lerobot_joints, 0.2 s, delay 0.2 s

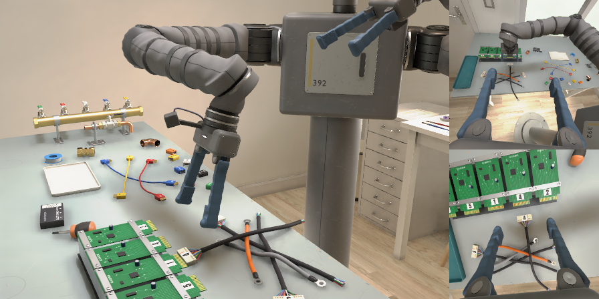R joints 95 40 -99 96 -138 107 73, 604 -251 105, 20 -23 -95, -76 -65 -1, 103. L joints 84 36 -41 143 -126 96 15, 357 -9 394, 41 -74 -54, -88 -48 0, 124. Camera 1397 -12 496, -93 -21 -31, -23 97 0
{"right_j1.pos": 94.9, "right_j2.pos": 39.5, "right_j3.pos": -99.0, "right_j4.pos": 95.9, "right_j5.pos": -138.2, "right_j6.pos": 107.1, "right_j7.pos": 72.6, "right_grip.pos": 83, "left_j1.pos": 83.5, "left_j2.pos": 35.8, "left_j3.pos": -40.8, "left_j4.pos": 142.8, "left_j5.pos": -126.5, "left_j6.pos": 96.3, "left_j7.pos": 15.3, "left_grip.pos": 100}

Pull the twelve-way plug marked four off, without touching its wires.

{"right_j1.pos": 98.7, "right_j2.pos": 39.0, "right_j3.pos": -98.8, "right_j4.pos": 96.5, "right_j5.pos": -136.5, "right_j6.pos": 110.9, "right_j7.pos": 70.7, "right_grip.pos": 100, "left_j1.pos": 83.6, "left_j2.pos": 35.8, "left_j3.pos": -40.8, "left_j4.pos": 142.8, "left_j5.pos": -126.5, "left_j6.pos": 96.3, "left_j7.pos": 15.4, "left_grip.pos": 100}
